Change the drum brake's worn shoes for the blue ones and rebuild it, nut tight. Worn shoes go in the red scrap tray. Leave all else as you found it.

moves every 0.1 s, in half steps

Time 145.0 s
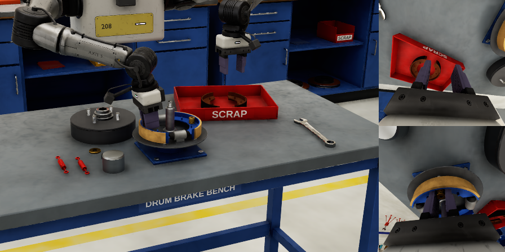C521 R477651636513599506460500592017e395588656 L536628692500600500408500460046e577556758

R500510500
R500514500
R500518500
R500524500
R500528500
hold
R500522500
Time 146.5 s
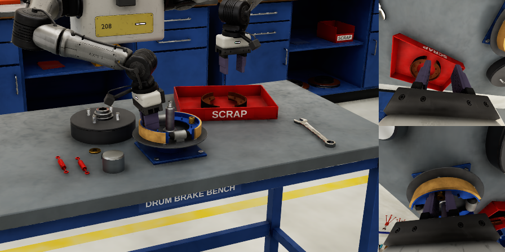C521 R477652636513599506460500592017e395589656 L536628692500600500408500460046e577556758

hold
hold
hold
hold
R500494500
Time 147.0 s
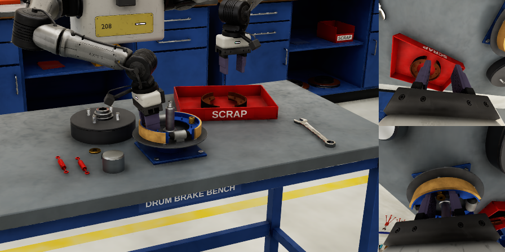C521 R477652636513599506460500592030e395589656 L536628692500600500408500460046e577556758

R500476500
R498458498500500500529
R492452495
R477458490498500502500
R453470481498500504500
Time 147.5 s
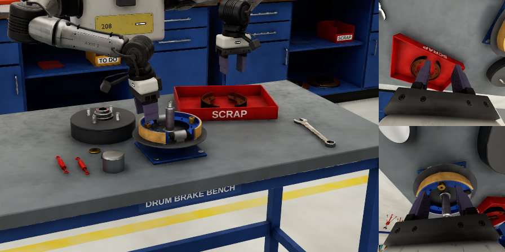C521 R474642634512599505460500592059e393584656 L537628692500600500408500460046e577556758

R428482471498500504500e446482500
R405494461498500506500e430486503
R391502458498500506500e422494505
R389510456496500506500e420500510
R389518456497500508500e425502513
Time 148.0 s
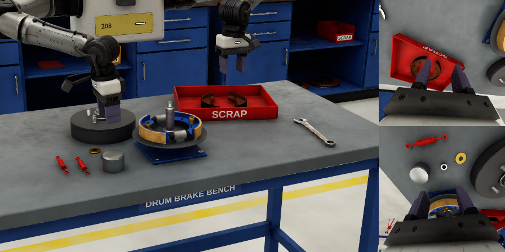C521 R448642624507600503460500592059e374582658 L536628692500600500408500460046e577556758

R389526456497500508500e435508513
R393528457497500508500e439512514
R403534461496500506500e447512516
R420538468498500506500e463514513 L500502500
R444542478e478516508
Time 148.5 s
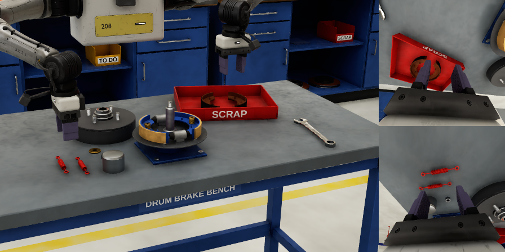C521 R422651614501600501460500592059e359584661 L536628692500600500408500460046e577556758

R469542488498500502500
R488538495
R496532498
R500516500
hold
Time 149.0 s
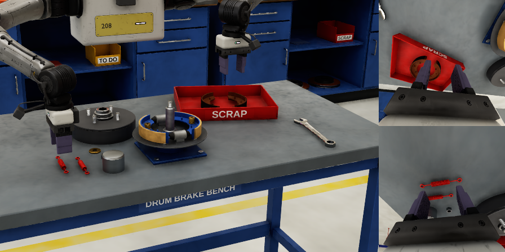C521 R420658613500600500460500592059e358588662 L536628692500600500408500460046e577556758

R502500500
hold
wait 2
R502518498
R504538496
R504548498
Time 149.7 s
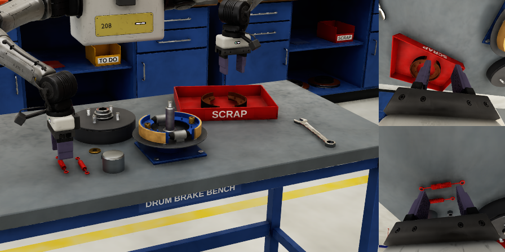C521 R420662613500600500460500592059e360590661 L536628692500600500408500460046e577556758

R502544498
R500532498
R500518500
R500506500
R500502500
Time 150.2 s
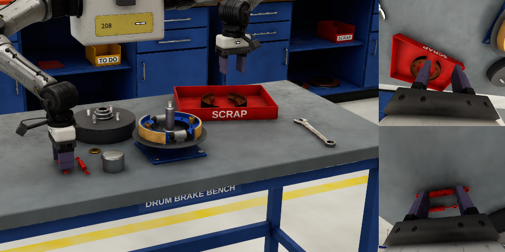C521 R420670612500600500460500592059e362594661 L536628692500600500408500460046e577556758

R500500500500500500460
R500500500500500500460
R500500500500500500460
hold
R500500500500500500460
R500500500500500500490
R500500500500500500490
R500500500500500500490
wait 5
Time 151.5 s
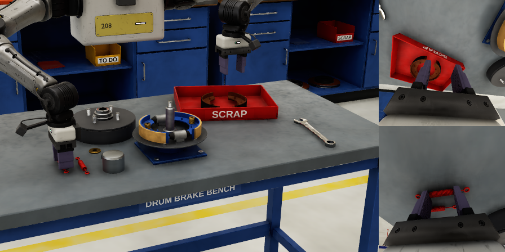C521 R420670612500600500460500592049e362594661 L536628692500600500408500460046e577556758

R500478500
R504452502500498500500e494472498
R517426509500486500500e494460498
R535412520500474500500e500458498
R559408534500458500500e514456493
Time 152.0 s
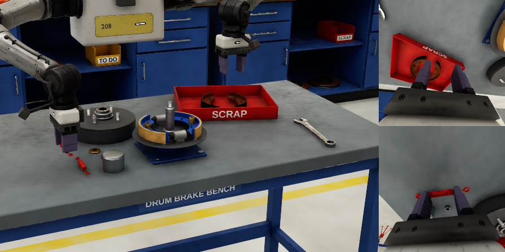C521 R424656614500600499451501587049e360587661 L536628692500600500408500460046e577556758

R575416545502448500500e528460492
R586424550502440500500e541466489
R592436554500438502500e553468488
R598444557500436500500e565470487
R602452559500434500500
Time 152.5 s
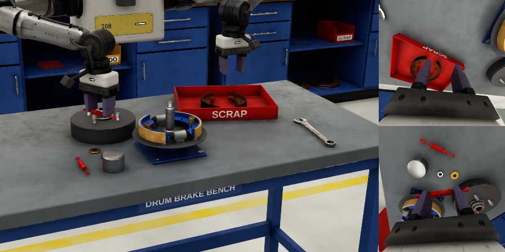C521 R447636628500600500413500550049e372578658 L536628692500600500408500460046e577556758

R602462559500434500500
R605470563500432500500
R607480565502428500500e590490498
R604494561502430500500e594498501
R592514552500436498500e584508504
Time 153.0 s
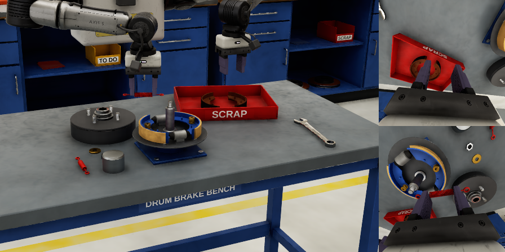C521 R472630642499600500400499494049e395575657 L536628692500600500408500460046e577556758

R575532543500444498500
R546548529500464500500
R523556514500484500500
R506554504
R500542500
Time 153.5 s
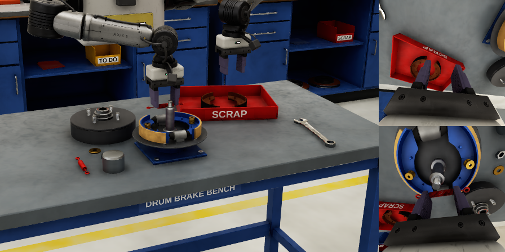C521 R486642650500600500408500460049e406582658 L536628692500600500408500460046e577556758

R500522500
R500506500
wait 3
R500500500
hold
hold
R500502500
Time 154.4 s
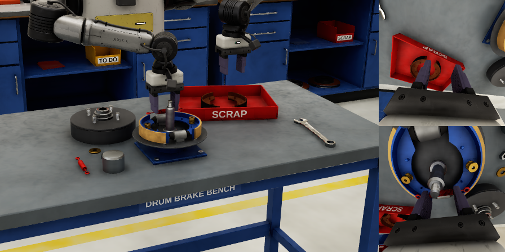C521 R486644650500600500408500460049e406584658 L536628692500600500408500460046e577556758

R500508500500498500500
R502512500
R502512500
R502512500
R502512500
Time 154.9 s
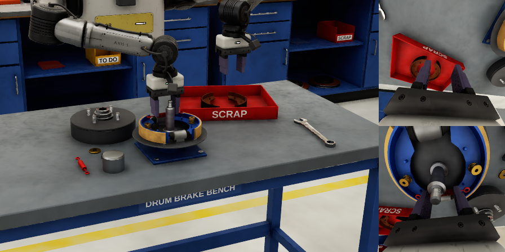C521 R486647650500600500409500460049e407585658 L536628692500600500408500460046e577556758

R500512500
R500510500
R500510500
R500510500e500496500
R500512500
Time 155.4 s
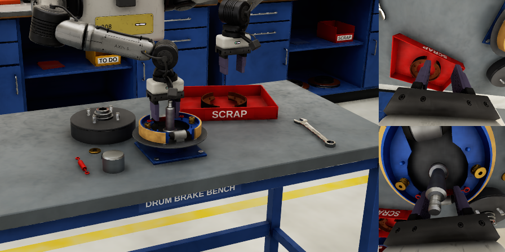C521 R487650650500600500409500460049e407587658 L536628692500600500408500460046e577556758

R500510500
R500510500
R500512500
R500510500
R500506500
R500500500
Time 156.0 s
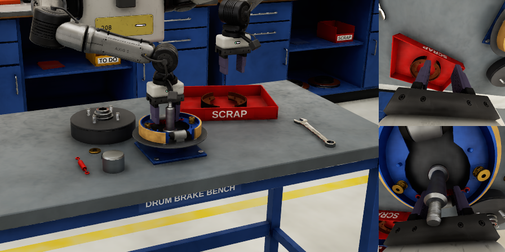C521 R487652650500600500409500460049e408588658 L536628692500600500408500460046e577557758

hold
hold
hold
hold
hold
R500500500500500500510
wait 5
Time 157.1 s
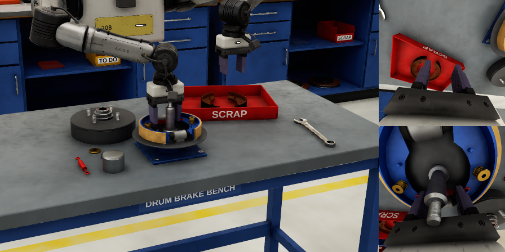C521 R487652650500600500409500460059e407588658 L536628692500600500408500460046e577557758

R500490500
R500470500
R498442498
R494418494500504500500
R481402485500516500500e474446498
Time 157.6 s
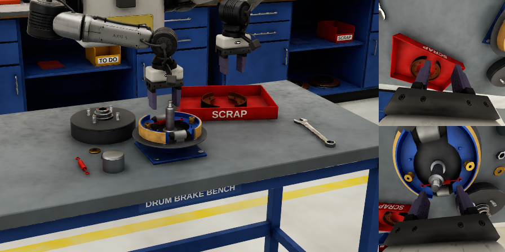C521 R486639650500600500408500462059e406582658 L536628692500600500408500460046e577557758

R462404471500536500500e460442499
R443418456500554500500e446454498
R422442443500568500500e430466499
R409464434500576500500
R403490427502580500500
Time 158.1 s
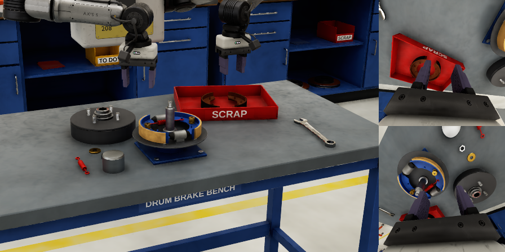C521 R469623638500600500401500510059e390571657 L536628692500600500408500460046e577557759

R405510426500580500500
R405530428500578502500e436512502
R409546432500576502500e444516504
R415560436500572500500e452526503
R426576443500566500500e462538503
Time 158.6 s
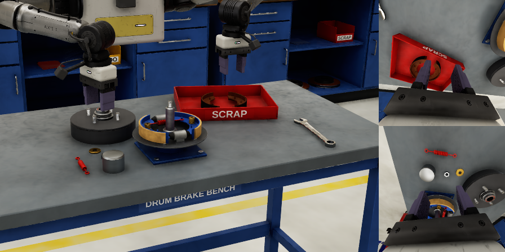C521 R443633618500600500436500577059e374575658 L536628692500600500408500460046e577557758

R439590454500558500500e474542502
R456596467500544500500
R475588480498524500500
R487572491498510500500
R496554498
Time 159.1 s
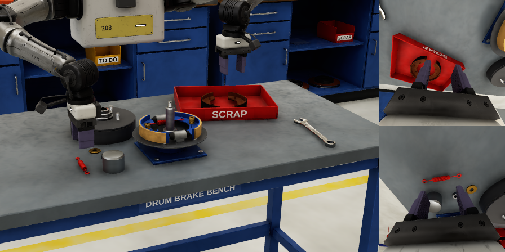C521 R434654612500600500460500592059e370587658 L536628692500600500408500460046e577557758

R500536498
hold
R500502500
hold
hold
hold
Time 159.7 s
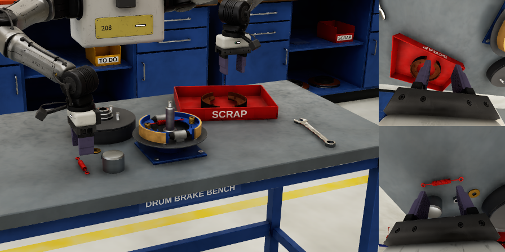C521 R434659611500600500460500592059e371589658 L536628692500600500408500460046e577557758

R500520500
R500538500
R500548502e514520497
R500542500e514516497
R500532498
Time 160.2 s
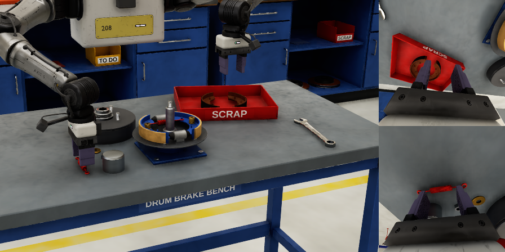C521 R434667611500600500460500591059e373593658 L536628692500600500408500460046e577557758

R500520500
R500508500
hold
R500500500500500500460
R500500500500500500460
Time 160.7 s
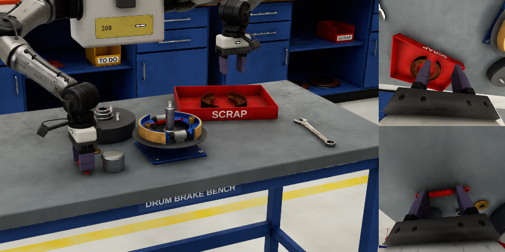C521 R434670611500600500460500592058e373595658 L536628692500600500408500460046e577557758

R500500500500500500460
R500500500500500500460
R500500500500500500490
R500500500500500500490
R500500500500500500490
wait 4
R500476500
R504450502500502500500
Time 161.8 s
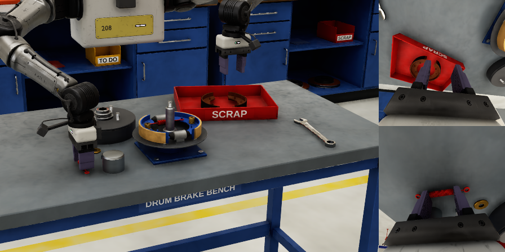C521 R434668612500600500460500592049e373594658 L536628692500600500408500460046e577557758

R518422505500514500500
R537406513500530500500e510450495
R564402522500548500500e532448494
R582408528502562500500e548450495
R595420533502570500500e562456496
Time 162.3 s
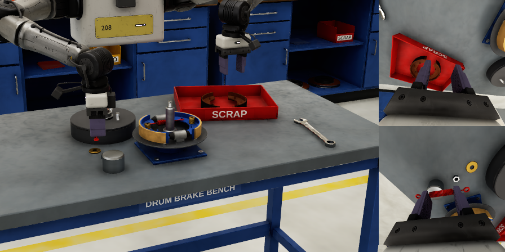C521 R444647615500600500485500599049e378582657 L536628692500600500408500460046e577557758

R601430537500574502500e576464497
R609442539500578502500e584468502
R615452540500582500500e595472505
R617468542500586498500e599482509
R615482542500586498500e601488515
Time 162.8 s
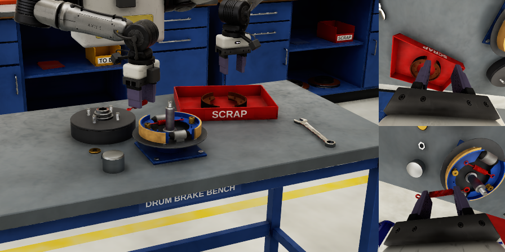C521 R475630626500600500560500580049e401574658 L536628692500600500408500460046e577557758

R601506537500580500500
R582528530500568500500
R554550520500544500500
R527558510500522500500
R506556504
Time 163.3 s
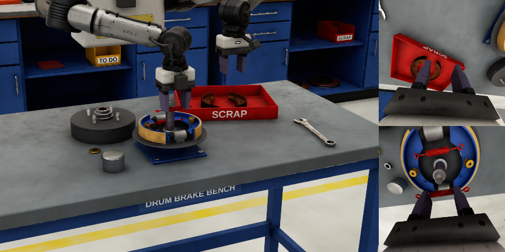C521 R494639633499600500591500541049e419579661 L537628692500600500408500460046e577557758

R500542500
R500524498
hold
R500500500
hold
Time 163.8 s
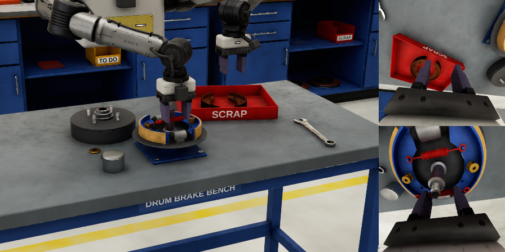C521 R494645633500600500592500540049e420582661 L536628692500600500408500460046e577557758

hold
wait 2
R500502500
R500506500
R500512500e500498502
R500512500
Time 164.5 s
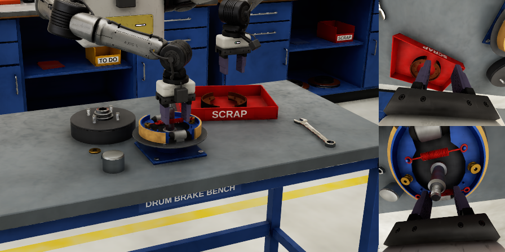C521 R494646633500600500592500540049e420583661 L536628692500600500408500460046e577557758

R500510500
R498512500
R498512500
R500512500
R502512500
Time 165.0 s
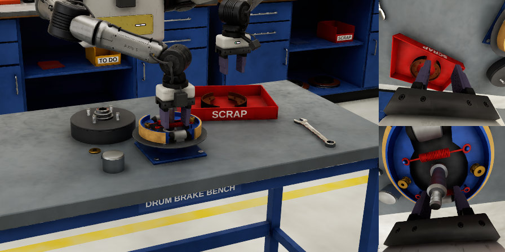C521 R494649633500600500592500540049e420584661 L536628692500600500408500460046e577557758

R500510500
R500510500
R500512500
R500512502
R500510500
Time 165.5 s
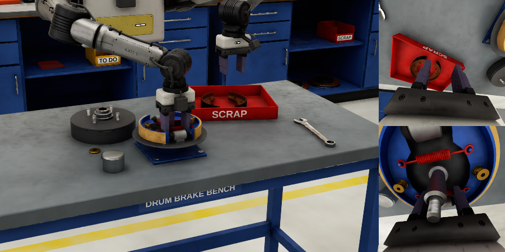C521 R494652633500600500592500540049e420586661 L536628692500600500408500460046e577557758

R500510500
hold
hold
R500500500
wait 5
R500500500500500500510
hold
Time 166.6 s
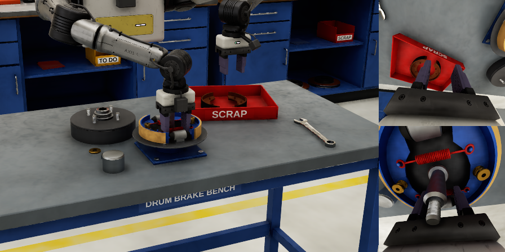C521 R494652633500600500592500540049e421586662 L536628692500600500408500460046e577557758

hold
hold
hold
hold
R500490500 L490500499500500500475
R500470500 L466502498
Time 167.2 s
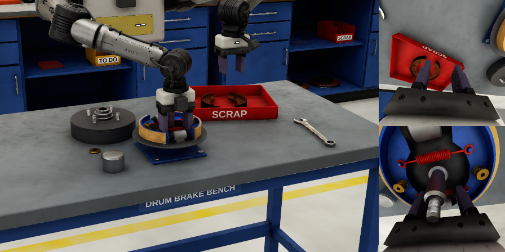C521 R494651633500600500592500540059e421586661 L535628692500600500408500460046e577557758

R498444500500500500462 L436502496500504500500
R496420500500498500500 L409504494498510500500
R488400505500488498500e476442496 L387506494496518502500e458486439
R477390510502472498500e462434495 L375506493494524502500e445486430
R459396517504452498500e445440494 L371506493494526502500e439490426
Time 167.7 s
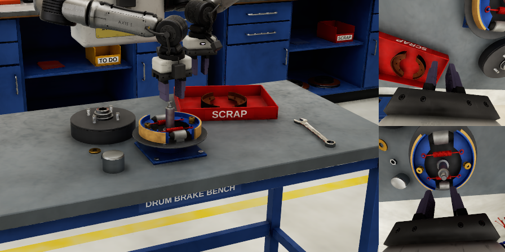C521 R491627634501600501585499553031e415573660 L508629690500600497403499474021e567554744

R442410526504430498500 L369510493494528502500e433496425
R426430535506414496500 L367510493492532503500e422498423
R416458538506408496500 L369514493492534501500e419502425
R411482540506404494500 L371516493492534501500e413506430
R409502542505402492500 L371518493492536501500e405512432
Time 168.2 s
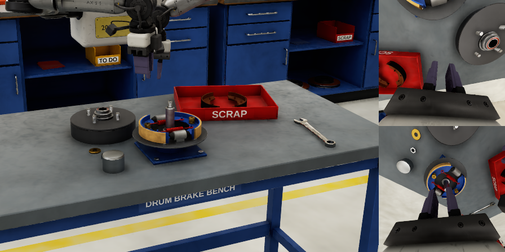C521 R470614644503600506521493598021e392566658 L473632689497600491400497503021e546554724

R409518542505402492500 L373524493490538501500e401516439
R409532542503404490500 L375530493490540499500
R411544542503404488500 L391540494490536499500
R411556540503404488500 L418548496492528499500
R417568540503406488500e413544518 L450550497494518500500
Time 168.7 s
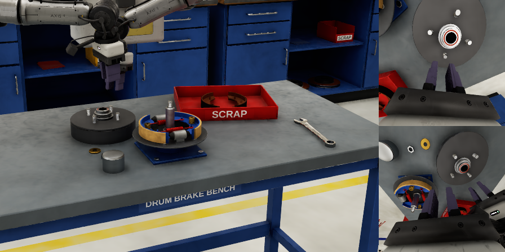C521 R446625655505599512437494578021e366576660 L445642687494599484406500534021e521561711

R422580537503410486500e421546522 L480546499496510500500
R436584531503422488500e435548521 L498534500
R455582521501446490500e457542515 L502516500500500500500
R475574512500470494500
R490554505500488498500
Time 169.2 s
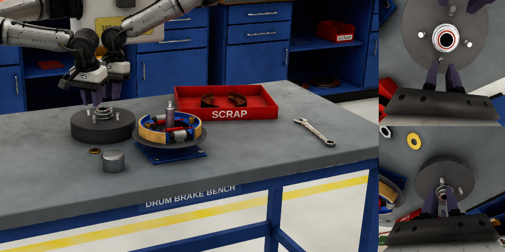C521 R434645661507599516407500536021e351587665 L444648687494598484407500536021e518565709

R498534500
R502514498
hold
R500500500
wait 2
R502514506500502500500 L497514492500502500500
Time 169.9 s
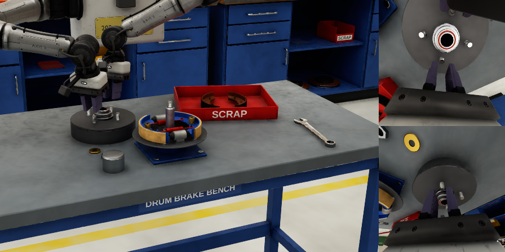C521 R434648661506598516407500536021e351589664 L444648687494598484407500536021e518565709

R503530510 L495530486
R503538510500502500500 L495538488500502500500
R502536506 L495534492e485518493
R502528504 L498528496
R500520502500500500479 L500520496500500500479
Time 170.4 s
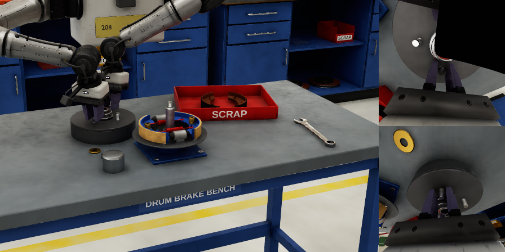C521 R435656663507599516407500537021e352593664 L443656685494598484407500537021e515570707

R502510506 L500510494
R505502512 L495502490
R505500512 L495500488
R505500514 L493500484
R507500520 L490498477
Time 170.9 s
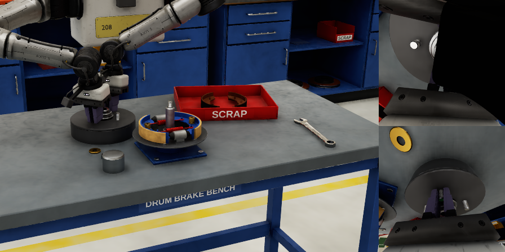C521 R435658664506599515407500538011e353593664 L443658684495599485407500537011e515572707

R510500523 L490498473
L488498471
hold
hold
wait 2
R510492523 L488492471
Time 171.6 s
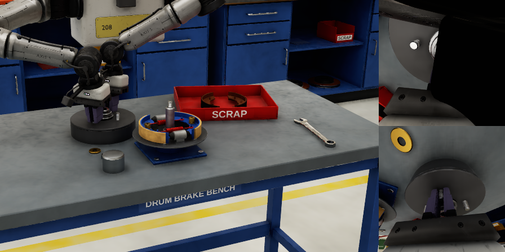C521 R435658664505599513407500538011e353593664 L443658684495599486407500537011e515572706

R510484523 L488482471
R510472523 L488470471
R510458523 L490456471
R513440519 L494438466
R517428517e504462496 L495426464
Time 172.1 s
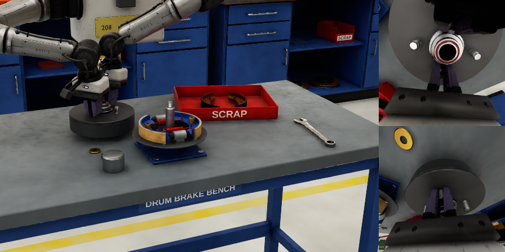C521 R434653664505599513408500539011e352591664 L442653685495599487408500538011e516569707

R521414515e508458495 L499414462e509448513
R525408512 L503406462e511444515
R537404507 L515402455e521446519
R546410499 L524408448e527456520
R558416494 L536414441
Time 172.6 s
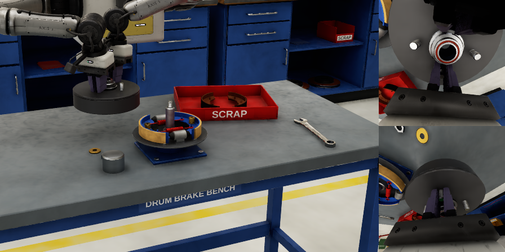C521 R440632661505599513408499538011e355582663 L448632681495599488407500538011e522558711

R563422490 L542420437
R571430485 L549428432
R575434483 L553432430
R581442480 L559440428
R583448480 L561446428e531486520
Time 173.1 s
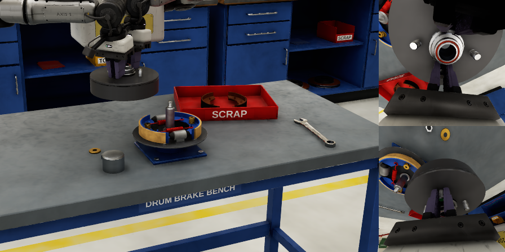C521 R455619651505599513408499539011e370576659 L463619671495599488408500538011e533554717

R585454480 L563454427
R587458480e584480494 L563456427
R589464478e586480498 L565462427
R591470478 L567468425
R591478478 L567476425
